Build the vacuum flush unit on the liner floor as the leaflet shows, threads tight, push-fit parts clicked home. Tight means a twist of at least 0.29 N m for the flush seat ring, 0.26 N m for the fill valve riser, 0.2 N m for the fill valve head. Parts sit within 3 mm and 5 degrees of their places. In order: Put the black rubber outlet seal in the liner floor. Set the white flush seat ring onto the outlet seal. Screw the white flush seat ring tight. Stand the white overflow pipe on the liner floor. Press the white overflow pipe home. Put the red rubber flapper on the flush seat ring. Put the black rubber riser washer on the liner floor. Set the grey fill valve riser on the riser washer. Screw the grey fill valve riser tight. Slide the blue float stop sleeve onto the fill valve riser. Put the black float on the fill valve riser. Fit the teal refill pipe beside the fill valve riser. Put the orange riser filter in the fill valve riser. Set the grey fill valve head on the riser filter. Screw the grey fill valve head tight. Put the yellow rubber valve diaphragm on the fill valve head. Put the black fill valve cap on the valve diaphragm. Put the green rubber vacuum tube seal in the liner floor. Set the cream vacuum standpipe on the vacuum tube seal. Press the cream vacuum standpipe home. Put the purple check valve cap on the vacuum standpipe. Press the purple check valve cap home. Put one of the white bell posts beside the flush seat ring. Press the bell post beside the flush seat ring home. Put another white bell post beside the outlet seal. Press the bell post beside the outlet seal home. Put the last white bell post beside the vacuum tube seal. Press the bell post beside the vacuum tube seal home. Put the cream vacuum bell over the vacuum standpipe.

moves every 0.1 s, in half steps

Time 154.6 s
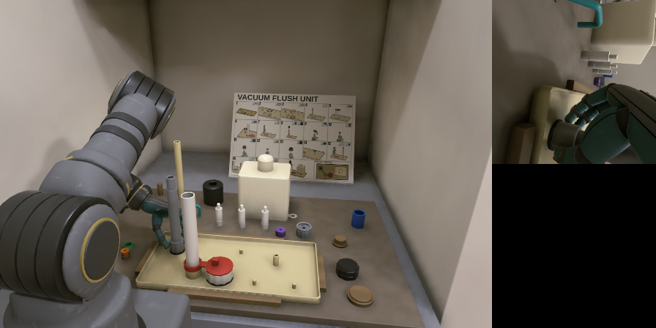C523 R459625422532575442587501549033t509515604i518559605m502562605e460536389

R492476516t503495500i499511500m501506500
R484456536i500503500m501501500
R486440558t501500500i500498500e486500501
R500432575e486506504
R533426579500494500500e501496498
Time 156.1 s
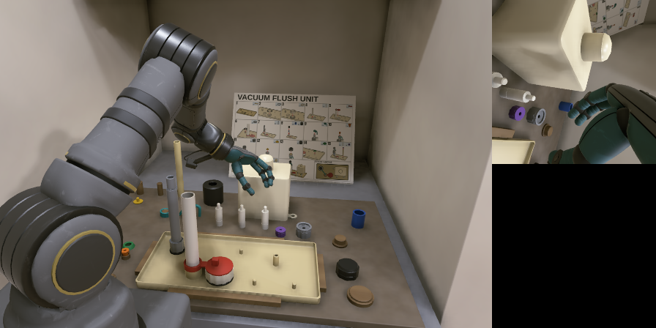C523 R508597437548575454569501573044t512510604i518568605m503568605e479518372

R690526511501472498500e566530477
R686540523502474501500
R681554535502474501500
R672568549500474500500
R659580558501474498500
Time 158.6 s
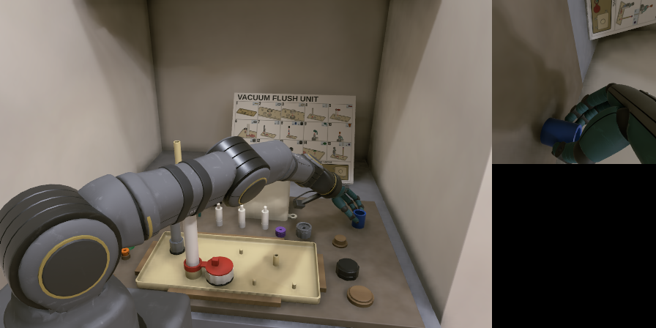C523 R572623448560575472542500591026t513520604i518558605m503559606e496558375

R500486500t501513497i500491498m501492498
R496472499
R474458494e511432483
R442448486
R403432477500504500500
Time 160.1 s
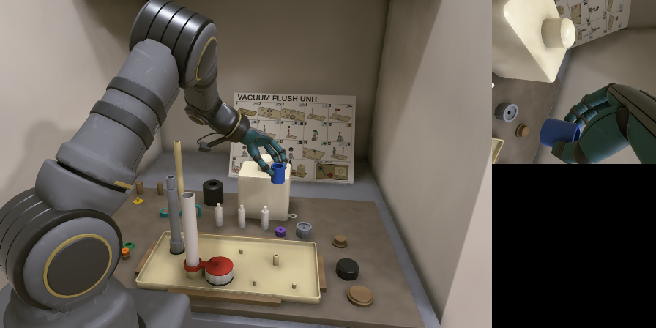C523 R514583435551576459564499577025t513520604i518557605m504558606e477509364

R320438458497522500500e435464491
R317446455497520500500e437472495
R317452455497518500500e439478499
R318462454499516502500e444486506
R325472455499514502500e449494512
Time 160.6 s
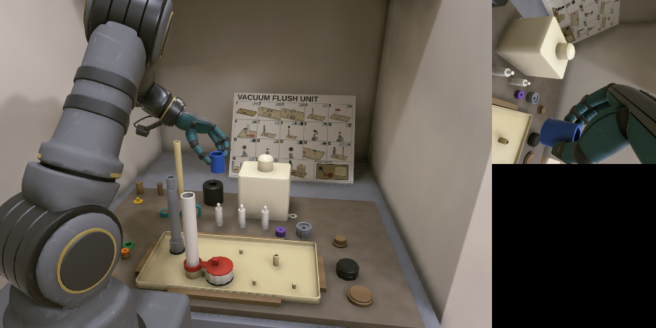C523 R480573427546575453573499568025t513520604i518557605m504558606e465503363

R354490460499512502500
R388504470499510502500
R430510481
hold
hold
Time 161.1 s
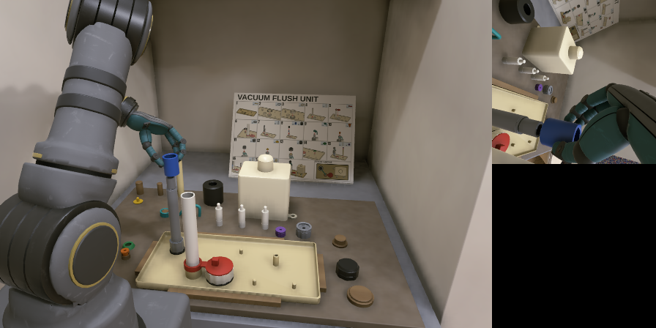C523 R460573421543575450577499564025t513520604i518557605m504558606e459504366

hold
hold
hold
R502512501503500503500
R503526503505500504500
R504540501
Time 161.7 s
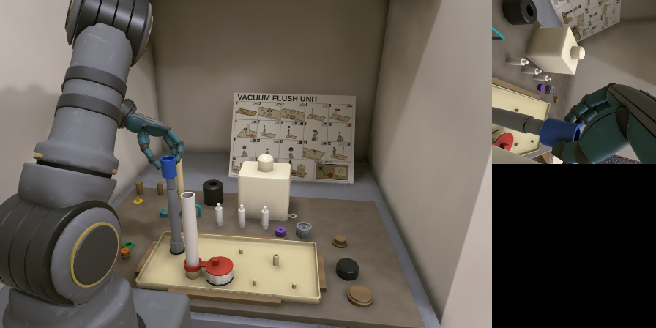C523 R459574421542576450577500564025t513520604i518557605m504558606e459504366

R504546501503500503500
R502542501
R500534500502500501500
R500522500
hold
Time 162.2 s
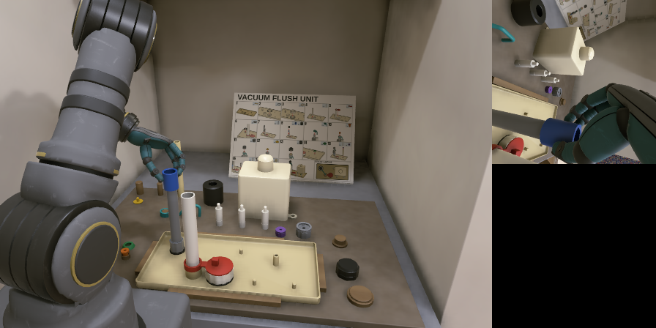C523 R459581422541577451577499564025t513520604i518557605m504558606e460506368

hold
hold
hold
R503526500
R503556500e507526526
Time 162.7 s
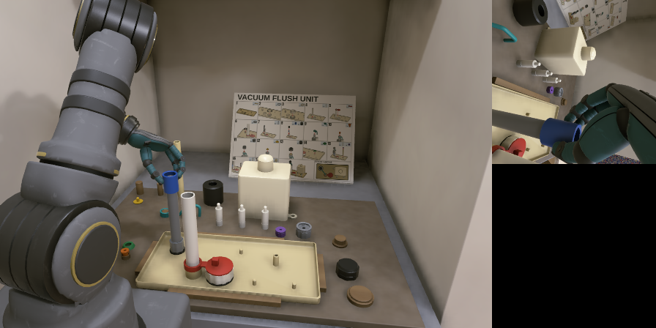C523 R459584421541578452577499564025t513520604i518557605m504558606e460507369

R503584500e508540540
R503600500
R503608500
R501610498503500500500
R501602498
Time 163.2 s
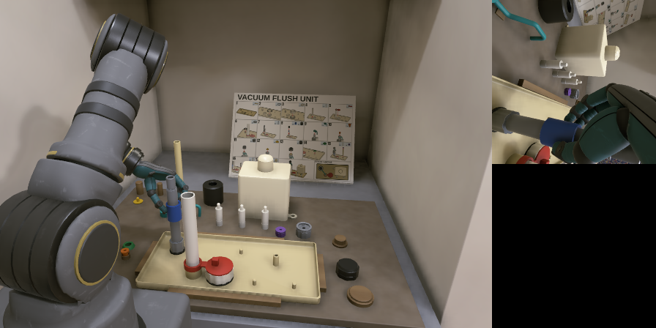C523 R459602421541577452577499564025t513520604i518557605m504558606e461515377

R501590498
R501570498
R503550500e503532521
R501530498
hold
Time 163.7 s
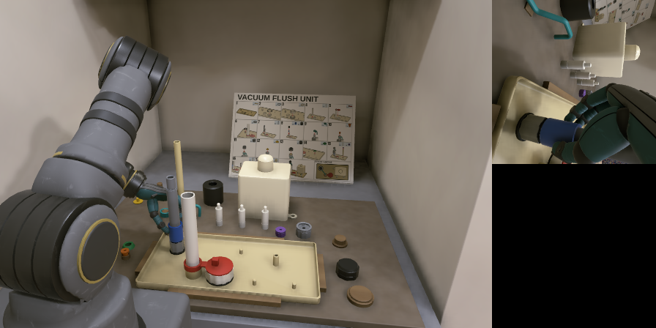C523 R459614421541578452577499564025t513520604i518557605m504558606e460522382

hold
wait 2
Rt500510498i499495499m500495498
Rt500503500i500498500m500498500
Rt500499500i500501500m500501500
Rt500499500i500501500m500501500
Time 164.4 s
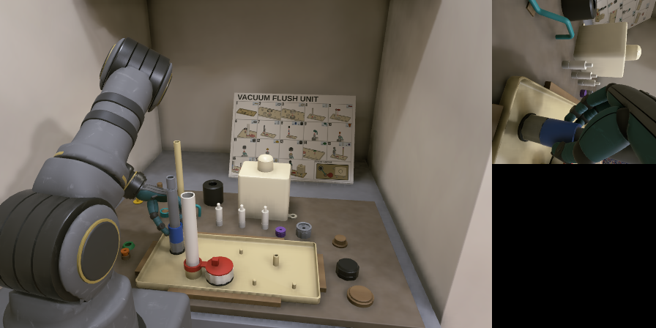C523 R459614421541578452577499564027t513519605i518558605m504559606e460523383

Rt500498500i500502500m500502500
R499494504t500498500i500502500m500502500
R482462524t500495500i500506500m500506500
R468430551502500501500t500498500i500502500m500502500
R480422584514500511500t500494500i500506500m500506499
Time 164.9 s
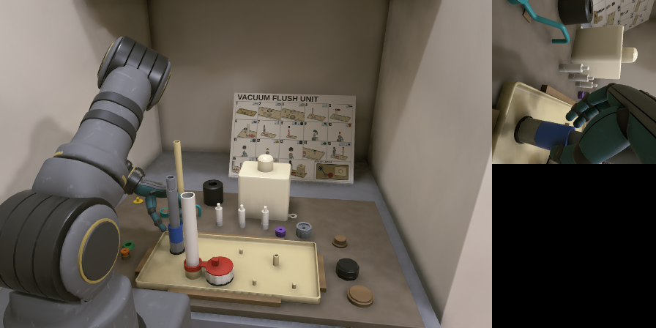C523 R458611424541578452577499564036t513515605i518563605m503564606e459522382

R509436611528500526500t500490500i500511500m500510499
R543454634545500540500t500485500i499516500m500515500e545486480
R564466646556500549500i499513500m500512500e563492480
R575480655559500548500e566510489
R579492658554500544500e557534506
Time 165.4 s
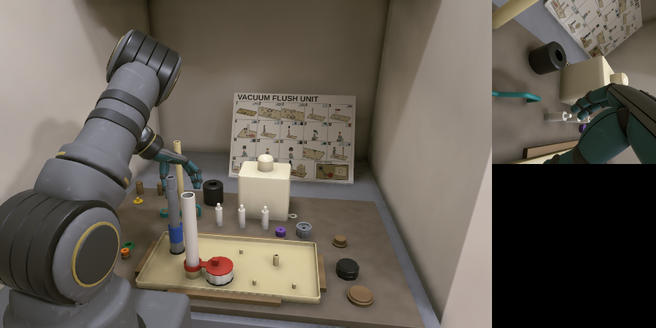C523 R462602448521594474578500563067t513500605i517580606m503579605e466520380

R578510660545500537500e541562523
R575522655536498529500e524586537
R563530632529500521500e511592540
R550534600521500515500
R532526562
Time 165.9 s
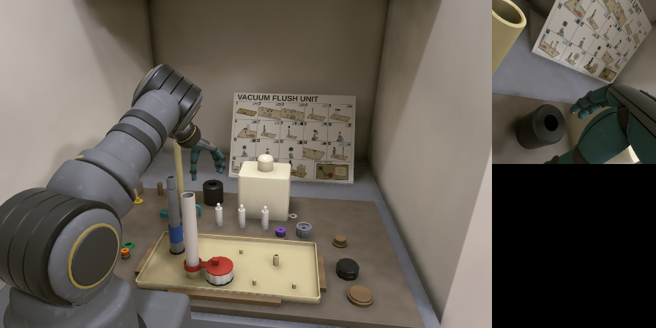C523 R474605476502600496578501563068t513499605i517580606m503580605e470534386

R519518534
hold
hold
hold
hold
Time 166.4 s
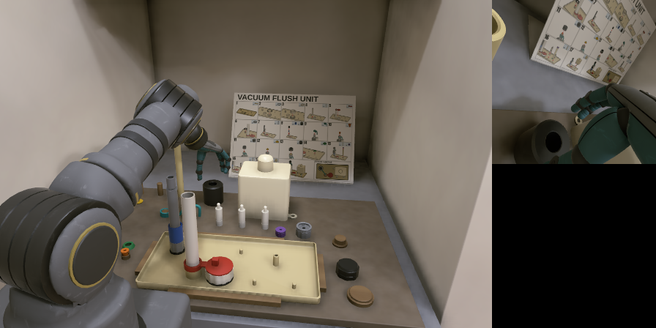C523 R476608480500600499578500563068t513499605i517580606m503580605e470539387

R500516497502498501500
R501534496
R501548496
R500552497t500502500i500499500m500497500
R498540499t500508500i500493500m500492500
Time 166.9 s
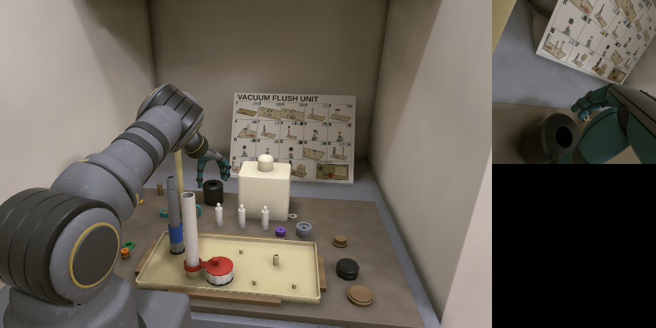C523 R476613480500600500577500564068t513499605i517580606m503579605e470541388

Rt500511500i500490500m500488500
Rt500511500i500490500m500488500
Rt500499500i500499500m500500499
Rt500505500m500500499
Rt500512500i500498500m500498500
Rt500515499i500494500m500496500
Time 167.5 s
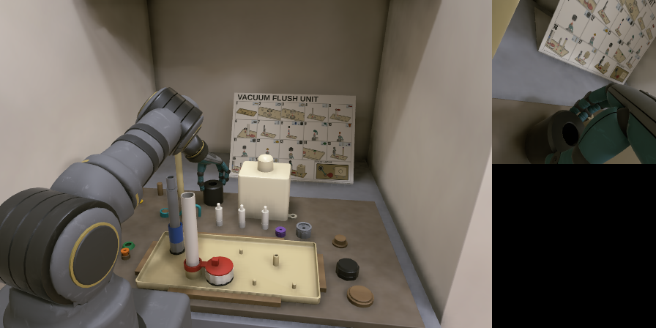C523 R476616480500600500577500564053t513507605i517573606m503573605e470542388

R503498500t500512499m500495500
R503486500t500513499i500492500m500492499
R501470496
R492444475501506498500
R483422452500514500500
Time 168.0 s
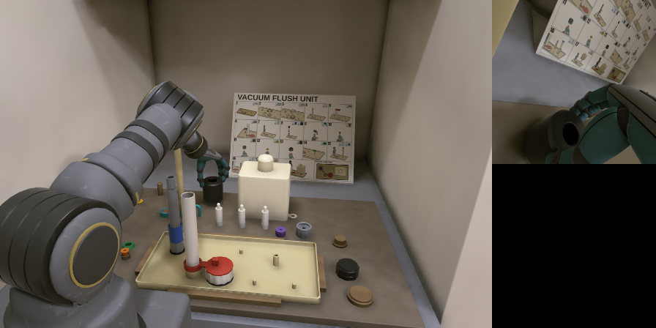C523 R475612478500600500578500563052t513507605i518572606m503573605e470540387

R474398427500520500500
R470384408500522500500e512384438
R467374395500522500500
R466370387500524500500
R466368384500526500500
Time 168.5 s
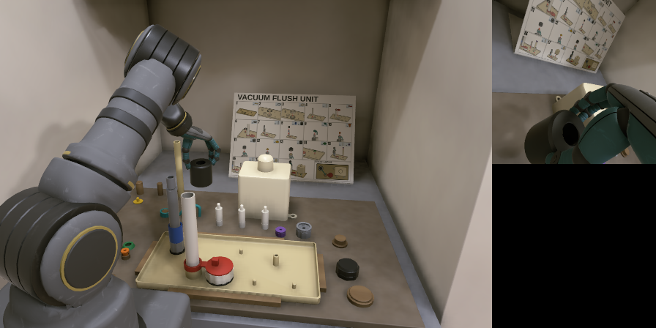C523 R470590461500600501586500552052t513507605i518572606m503573605e472519376

R467370382497530500500
R470374379497534500500
R471378375497538500500e462420401
R472388371497546500500e455430401
R474402368497554500500e451440405
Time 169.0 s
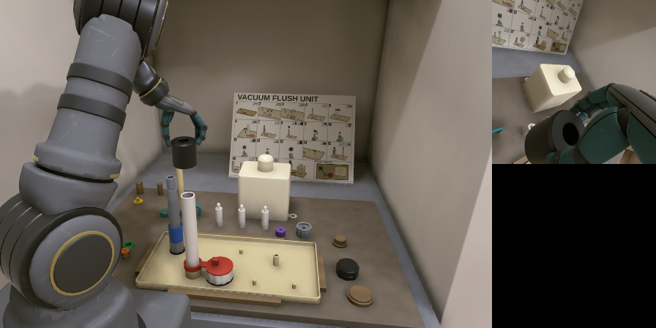C523 R464567439500600501595500530052t513507605i518572606m503573605e466501358

R478434376497560500500
R482468392497560500500
R486506419497550500500
R492530447497538500500
R497532469497524500500
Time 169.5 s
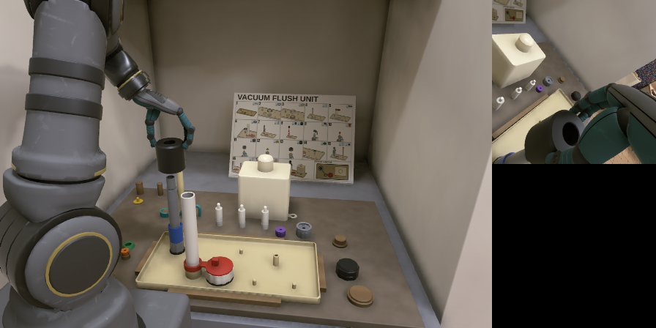C523 R461564421500600501600500498052t513507605i518572606m503573605e459495348

hold
R499510494500506500500
hold
R500500500
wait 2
R499498504497500500500
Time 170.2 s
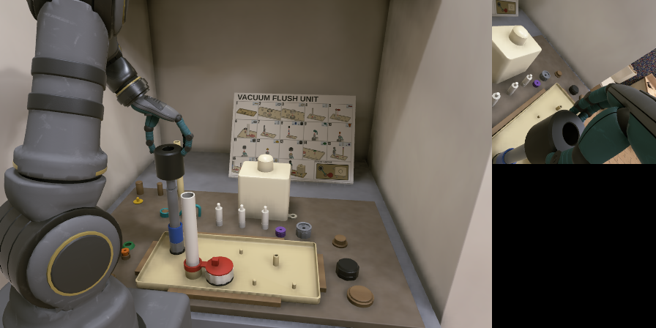C523 R460566420500600500600500494052t513507605i518572606m503573605e459495349

R496500507
hold
hold
hold
hold
R500512500497500500500
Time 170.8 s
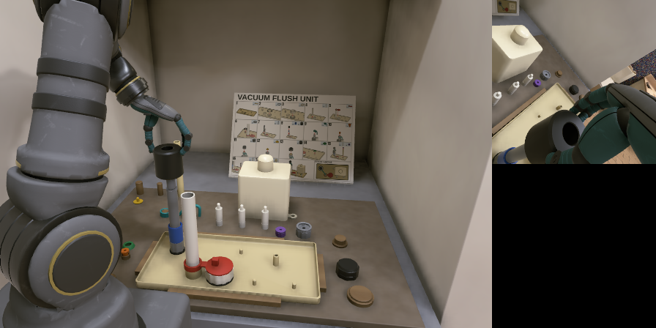C523 R460566421500600499600500494052t513507605i518572606m503573605e460496350

R500526500
R500538500t499513499i499492499m502493499
R500542500
R500538500
R500532500
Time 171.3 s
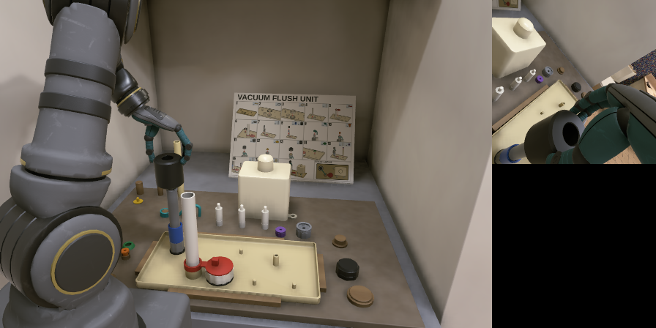C523 R460572421500600498600500494052t513507605i517572605m504573605e461497353

hold
hold
hold
R502502501
hold
hold
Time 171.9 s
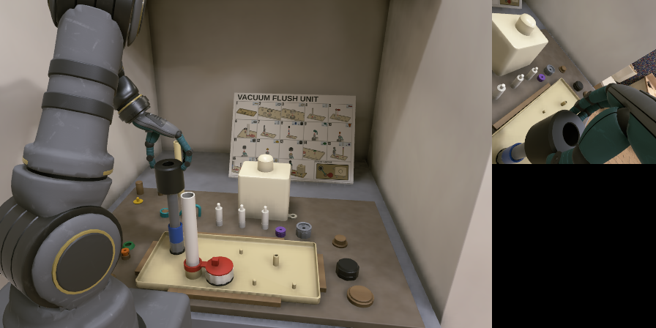C523 R460575421500600498600500494052t513507605i517572605m504573605e462498354

R502526501
R502552501e517518527
R502582501499500502500
R502594501
R502594501t501513499i499493500m500493500
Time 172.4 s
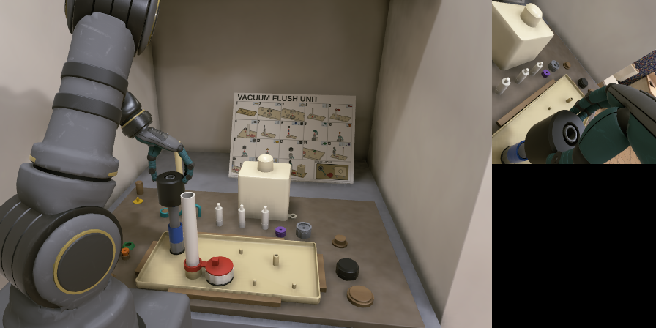C523 R460584421500600497600500494052t512507605i517572605m504573605e464501359

R502582501499500502500
R502566501
R500548500
R500528500
hold
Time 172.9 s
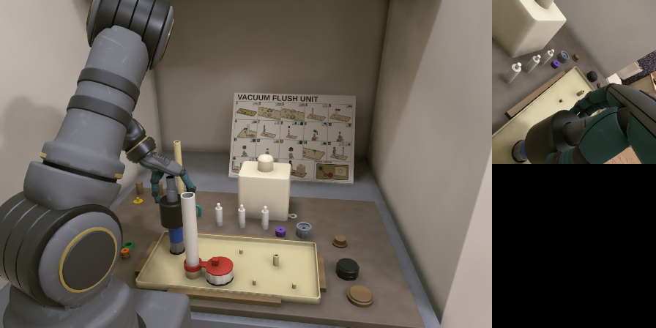C523 R460596421499600497600501494052t513507605i517572605m504573606e466505365

hold
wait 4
R502500501t501507500i500496500m500496500
R502500501500502500500t500501500i500499500m500499500
Rt500499500i500501500m500501500
R500500500500500500500t500499500i500502500m500502500
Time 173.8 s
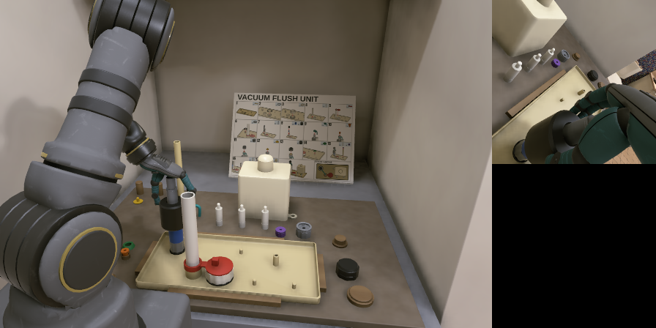C523 R460597421499600497600501493055t513506605i517573605m504574606e466506366

Rt500498500i500502500m500502500
R500494500500500500500t500497500i500503500m500503500
R502466501t500495500i500505500m500504500
R503434500i500503500e497476466
R503400500e491466451
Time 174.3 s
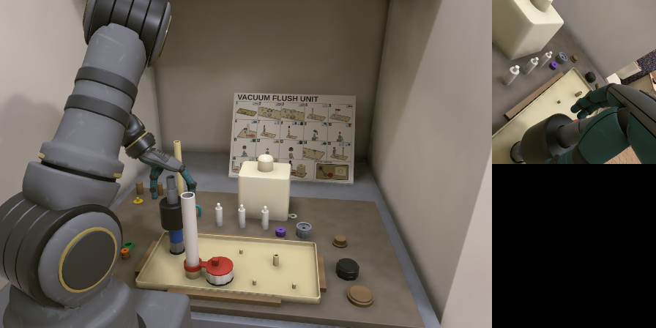C523 R460592421499600497600501493065t513501605i517578605m503578606e466504364

R502388504500494500500t500502500i500498500m500497500e488464446
R496422527500468500500t500509500i500492500m500491500e491476464
R490474554500438500500t500511500i500488500m500489500e502494488
R483522584502412501500t500501500i500499500m500500499
R480548600502396501500t500505500i500497500m500498499
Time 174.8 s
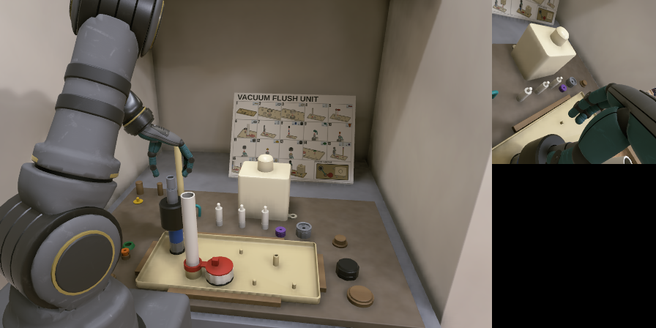C523 R459583429500600497597501523050t513508605i517571606m503571605e465501358

R478556606502388501500t500503500i500496500m500496500
R476560602503384500500t500503500i500496500m500495500
R475564596504382501500i500499500m500499500e543536530
R473568586504382501500t500507499i500496499m500498499e551544532
R468576580503382503500t500501500i500499500m500498500
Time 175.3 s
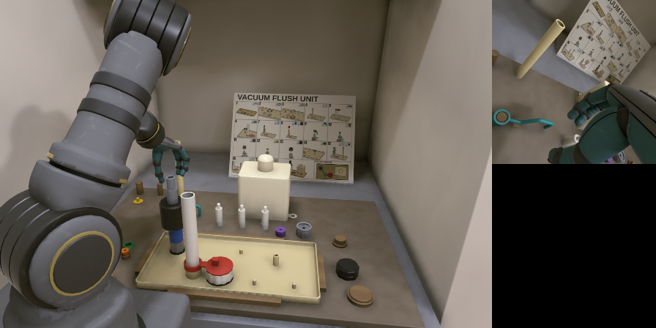C523 R454594447501600498557501582039t513514604i517565605m504567605e471507364

R463586573503382503500t500502500i500497500
R458600567503386503500t500499500i500501500
R455610558503390503500
R460604545503406503500
R469588531502424504500
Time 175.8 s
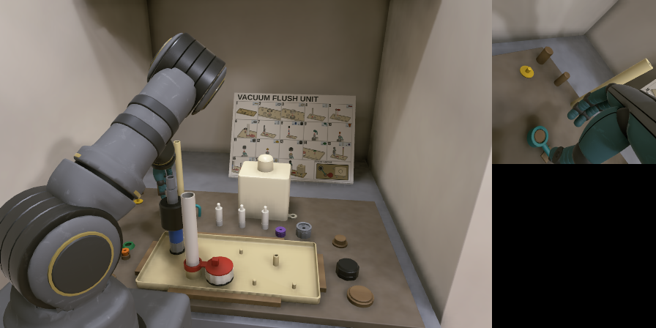C523 R446612459501600499490501600039t513514604i517566605m504565605e480521374

R482558519502450504500
hold
R497514503502488501500
hold
hold
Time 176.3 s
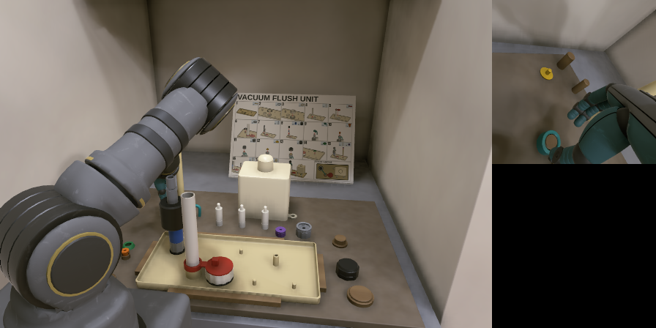C523 R445618461500600500474500597039t513513604i517566605m504565605e484529377

R500500500
R500502500
R501516498500504500500e499508504
R501534496500506500500
R501548496500506500500
R501552496t500503500i500497500m500497500
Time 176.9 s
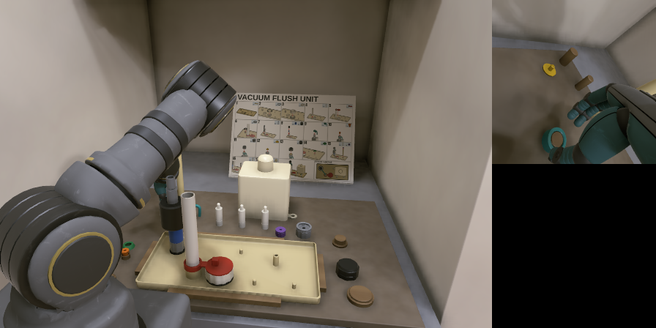C523 R445622460500600500476500597039t513513604i517566605m504565605e483531378

R501540498t500508500i500492500m500492500
Rt500512500i500488500m500488500
Rt500511500i500489500m500488500
Rt500500499i501500500m500500499
Rt500505498i500499499m500500498
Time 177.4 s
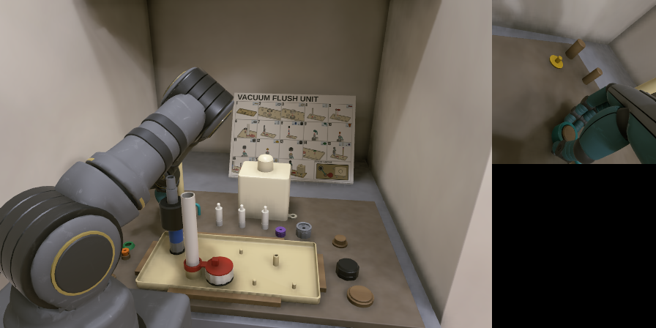C523 R445627460500600500477500597023t513520605i518557606m503556606e483533379

Rt500511497i500496498m500498498
R500500500t500512497i499493498
R500494500t501512497i500492498m500495499
R500468500t501512497m500494499
R501434498500502500500
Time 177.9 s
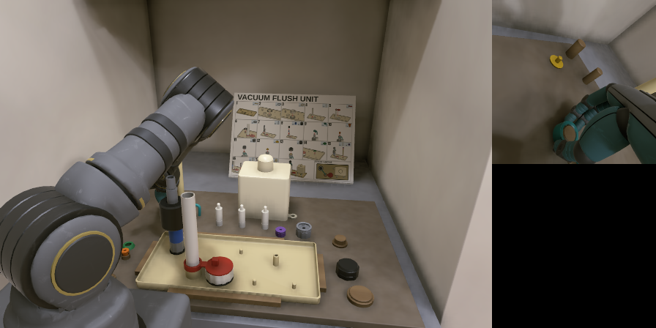C523 R445626460500600500477500597022t513522604i518556605m503557605e483533379

R504398493500512500500
R506370484500524500500
R510348472500544500500e480396437
R516332461500560500500
R523328444498572499500
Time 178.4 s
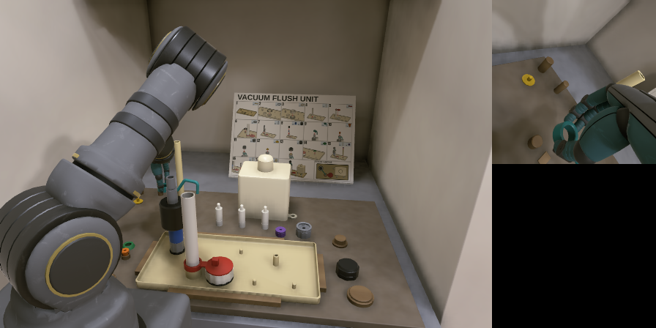C523 R446603457500600500494500600022t513522604i518556605m503557605e480517370

R530330426498578499500
R540350398500578500500
R548376376500572500500e407398351
R546418375497558500500
R540456385496544499500
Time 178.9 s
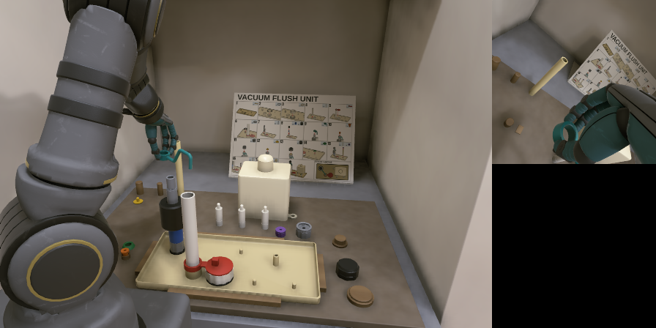C523 R453575440499600502540499592022t513522604i518556605m503557605e466496346

R534486401494532498500
R531500415496528499500
R527516429498524499500
R524520445503522500500
R519520464
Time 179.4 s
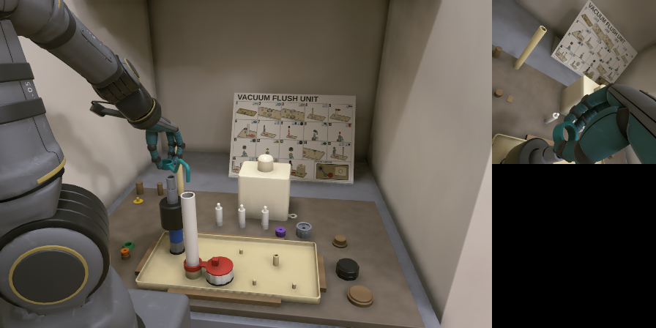C523 R458575423500600499556500583022t513522604i518556605m503557605e438492331

R511514480502510501500
hold
hold
hold
R502500501497500497500
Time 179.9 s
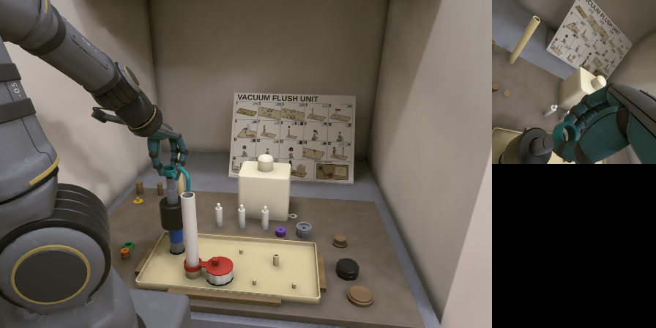C523 R459577421500600500560500580022t513522604i518556605m503557605e436493329

R502500501493504486500e475506511
R500502503488508477500
R500502503491510477500
hold
R502502501
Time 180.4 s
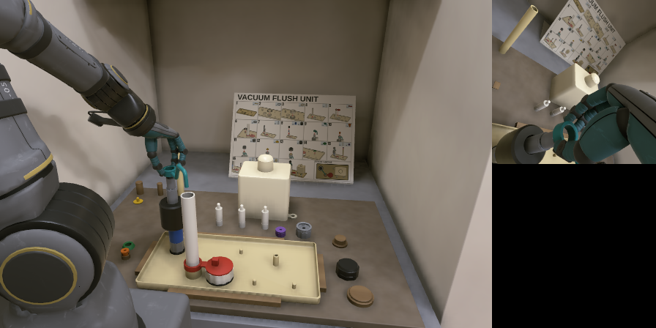C523 R460577421511599495563497578022t513522604i518556605m503557605e430494332

hold
hold
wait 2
R503500500497502500500
R503502500494504501500
R502506501
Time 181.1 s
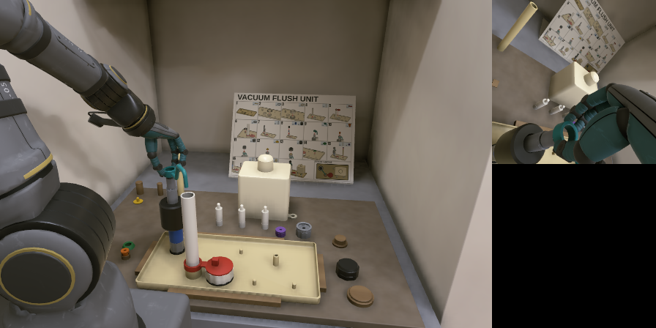C523 R460577420511599493564498577022t513522604i518556605m503557605e430495333

R502512501
R502514501
R502516501i498493498m501494498
R502516501
R502516501
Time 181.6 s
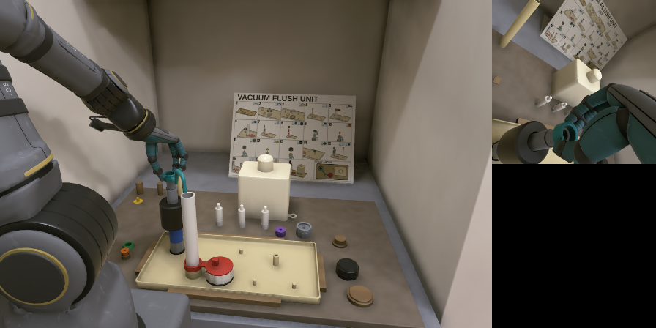C523 R460580420511599492564499577022t513522604i517556605m503557605e429495335

R502516501500498500500
R503516500500496500500
R503516500500494500500
R503516500500492500500
R502516501500490500500
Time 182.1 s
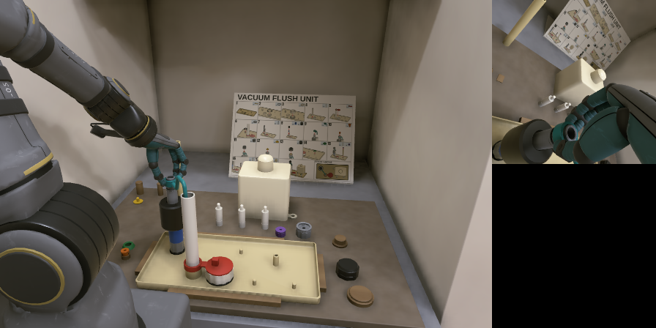C523 R460583420511599493562499578022t514522604i517556605m503557605e428495336

R502514501500490500500
R502510501
hold
hold
hold
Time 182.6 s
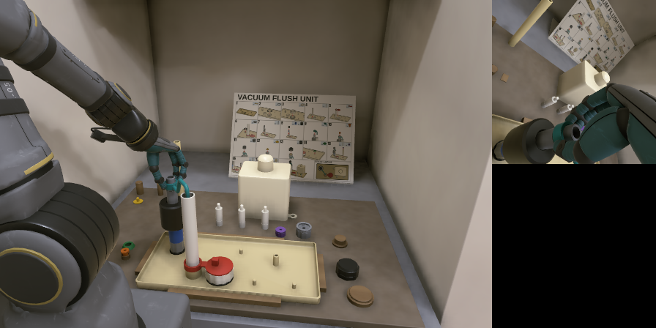C523 R460585421512599493559499581022t514522604i517556605m503557605e429496336

Rt500509498i500495499m500496498
Rt500503500i500498500m500499500
Rt500499500i500501500m500501500
Rt500499500i500501500m500501500
Rt500498500i500502500m500502500
R502494501t500498500i500502500m500502500
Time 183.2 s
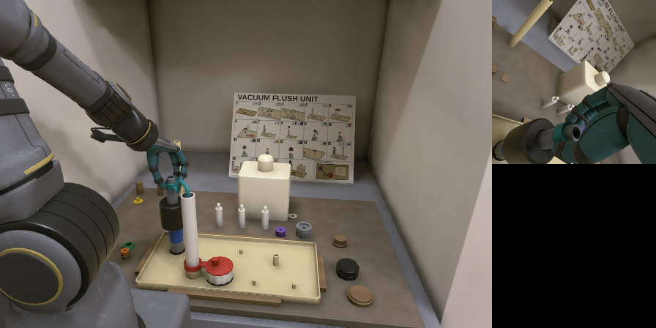C523 R460585421512599493559499581027t513519604i517559605m503559606e429496336

R502466501t500495500i500506500m500506500
R500438500500494500500t500501500i500499500m500499500
R493432496502470504500i501498500m500498500
R484444492502440507500
R469462487501414508500t499501500
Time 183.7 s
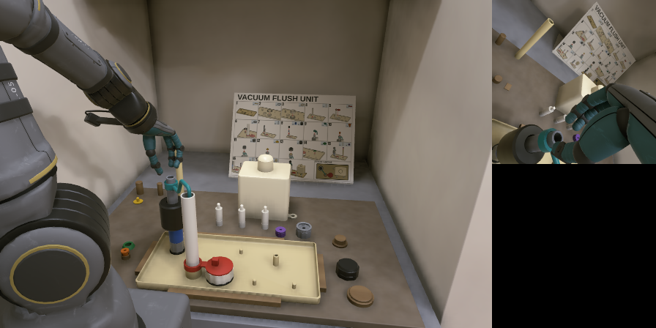C523 R459576420511599495550499587027t513519604i517559605m503559606e435493329

R457474483500402510500
R443484481501396511500
R434498479501392511500
R424530479500390510500
R419564482500390510500
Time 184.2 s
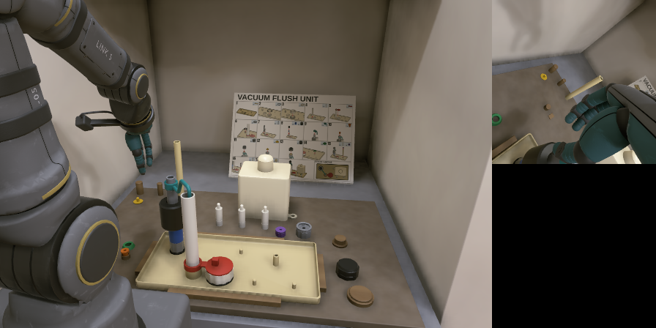C523 R446575416505600500479501598026t513520604i518559605m503559606e447491321

R421606486498398509500
R427636492498410509500
R439658499501430506500
R452668502500448503500
R466656506502468501500
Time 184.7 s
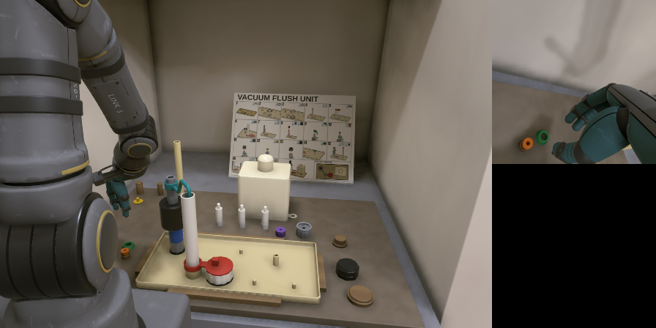C523 R433601415500600499434501575026t513520604i518559605m503559606e451493344

R479634506
R489592504e505542585
R496552502
R500522500
hold
